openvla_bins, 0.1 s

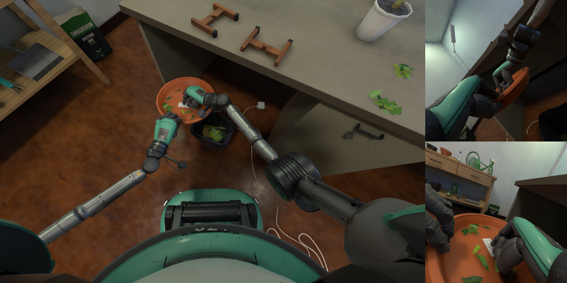R -130 -182 667, -57 19 80, -56 -81 -20, 0, tips 21 44 81, 18 48 125, 7 44 75, -10 40 66, -22 39 60. L -146 -84 608, 13 -40 91, -22 88 42, 0, tips 16 -41 124, 22 -53 126, 5 -52 125, -12 -57 120, -27 -53 109. Base. Head -1 51. Camera 1092, 1 -34 -94

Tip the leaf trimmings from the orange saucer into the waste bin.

128 129 129 128 128 128 0 128 128 128 128 128 128 128 128 128 128 128 128 128 128 128 128 128 128 128 128 128 0 128 128 128 128 128 128 128 128 128 128 128 128 128 128 128 128 128 128 128 128
